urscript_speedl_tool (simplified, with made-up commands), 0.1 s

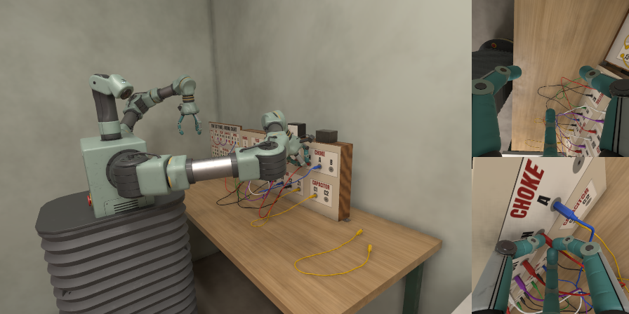R 260 295 1032, 55 77 32, -67 64 -38, 10, tips 0 -17 147, 9 7 143, -7 8 143. L -237 179 1363, 2 100 6, 28 -7 96, 94, tips 0 55 146, 48 -28 147, -48 -27 147. Base. Camera 1330, -1 24 97, 100 6 0

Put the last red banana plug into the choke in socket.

right: speedl(in_tool([0.001, -0.015, 0.008, 0.00, 0.00, 0.00]), a=5)
right: rq_move(255)
right: set_thumb([0.000, 0.000, 0.000])
right: set_index([0.000, 0.000, 0.000])
right: set_middle([0.000, 0.000, 0.000])
left: speedl(in_tool([0.000, 0.000, 0.000, 0.00, 0.00, 0.00]), a=5)
left: rq_move(86)
left: set_thumb([0.000, 0.000, 0.000])
left: set_index([0.000, 0.000, 0.000])
left: set_middle([0.000, 0.000, 0.000])
set_base([0.000, 0.000, 0.00])
